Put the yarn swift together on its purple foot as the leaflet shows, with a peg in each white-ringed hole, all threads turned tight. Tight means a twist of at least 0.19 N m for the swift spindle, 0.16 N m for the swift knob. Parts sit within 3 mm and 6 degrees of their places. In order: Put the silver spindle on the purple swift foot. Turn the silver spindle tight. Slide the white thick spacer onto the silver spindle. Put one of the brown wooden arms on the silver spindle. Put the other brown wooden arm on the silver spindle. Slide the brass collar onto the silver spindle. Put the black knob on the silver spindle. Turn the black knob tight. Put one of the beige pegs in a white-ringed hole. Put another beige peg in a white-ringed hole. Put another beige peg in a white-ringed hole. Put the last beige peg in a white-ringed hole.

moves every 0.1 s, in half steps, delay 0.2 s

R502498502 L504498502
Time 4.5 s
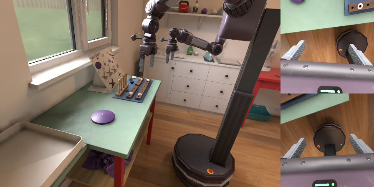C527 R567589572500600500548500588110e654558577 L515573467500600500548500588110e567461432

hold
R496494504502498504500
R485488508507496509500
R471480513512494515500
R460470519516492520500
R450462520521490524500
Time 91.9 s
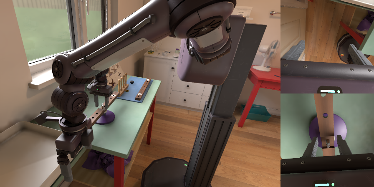C527 R457623446500600500403500526047e502521497 L462609341500600500517500599110e523497324

R551478579e519472583
R554494586
R554500586
R556502585
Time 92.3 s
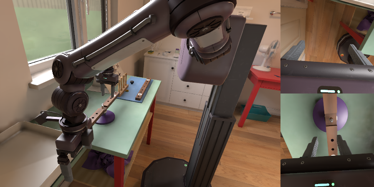C527 R466613461499600500403500526047e507512519 L462609341500600500517500599110e523497324

R556502585
R554502586500498500500e547488572
R555502588
R556500585
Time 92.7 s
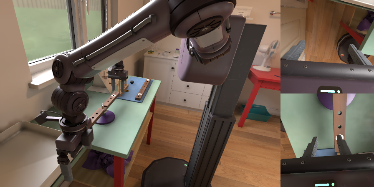C527 R478613481499600500403500526047e517510538 L462609341500600500517500599110e523498324

R554502586
R555502588
R554502586
R554502586e585520558
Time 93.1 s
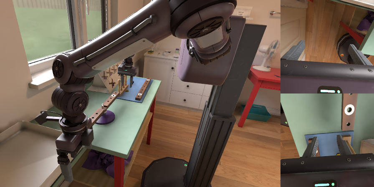C527 R488614498499600500403499525047e528510551 L462609341500600500517500599110e523498324

R557502587
R557502587
R554504586
R553506583
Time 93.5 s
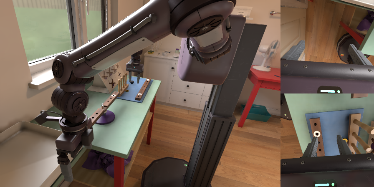C527 R502614519499600500403500525047e554514567 L462609341500600500517500599110e522497324

R550514578
R546522571
R538534561
R530544545
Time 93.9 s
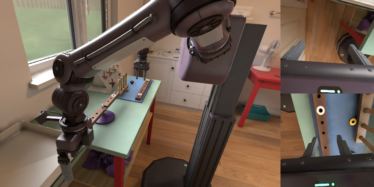C527 R513617537499600499403500525047e575521571 L462609341500600500517500599110e522497324

R515544524e504514500
R506534506e491512500 Le498504501
R503518501
R502504499
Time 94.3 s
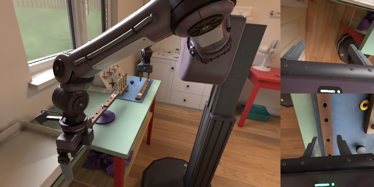C527 R518625546500600500403500525047e579523571 L462609341500600500517500599110e522498324

hold
hold
hold
hold
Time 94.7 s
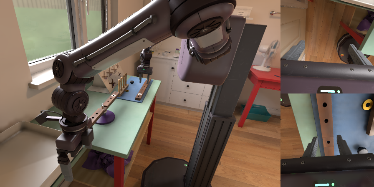C527 R518628546500600500403500525047e579524571 L462609341500600500517500599110e523498324

hold
R501500497
hold
R502498499
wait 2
R501520502500498500500
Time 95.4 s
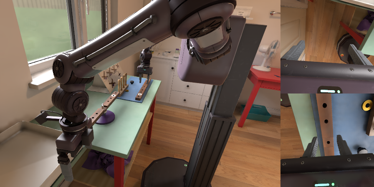C527 R517628545500600500403500525047e578524571 L462609341500600500517500599110e523498324

R501540502
R503548501
R503548501
R502542499e477514496
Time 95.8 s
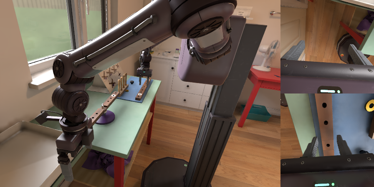C527 R517635546500600500403500524047e574525571 L462609341500600500517500599110e523498324

R500532500e483514498
R503518501
hold
hold
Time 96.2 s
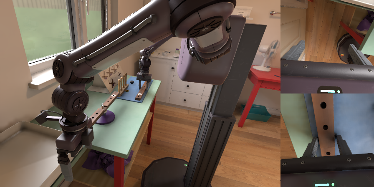C527 R517642546500600500403500524047e571527571 L462609341500600500517500599110e522498324

R502498499500500500460
R502498499500500500460
R502498499500500500460
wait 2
R501500502500500500490
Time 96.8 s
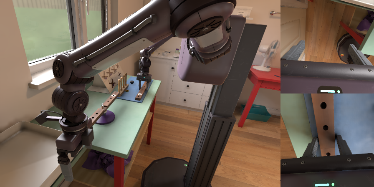C527 R517642545500600500403500524038e571527571 L462609341500600500517500599110e522498324

R501500502500500500490
R503500501500500500490
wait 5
R502482499
R502462499
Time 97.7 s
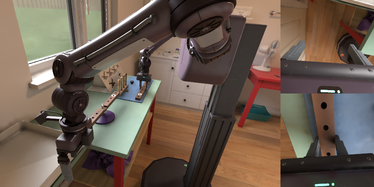C527 R517642546500600500403500524035e571527571 L462609341500600500517500599110e522498324

R498440496500498500500
R494428489500494500500
R487422477500488500500
R481420465502482499500
